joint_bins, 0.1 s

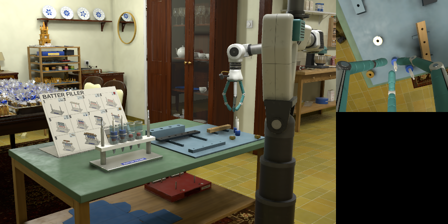R joints 105 104 -113 104 -96 82 -109, 316 -549 156, 0 0 -100, 35 -94 0, 22, tips 0 -18 199, 15 8 200, -15 8 199. Torso joints 460. Base. Camera -200 1322 507, 42 -89 -19, -90 -43 0

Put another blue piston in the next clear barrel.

129 128 122 126 127 123 128 32 128 128 128 128 128 128 128 128 128 128 128 128 128
